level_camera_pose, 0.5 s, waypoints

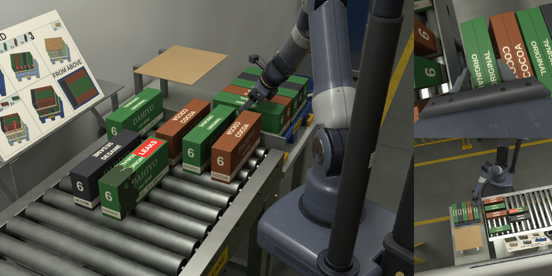R 139 754 1464, -44 81 39, 45 -17 87, 63. Base. Camera 1699, 0 52 85, 100 0 0
R535688616456581539545483587063 B500500500

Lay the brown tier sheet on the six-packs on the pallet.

R533668619452579538554493584069 B500501500
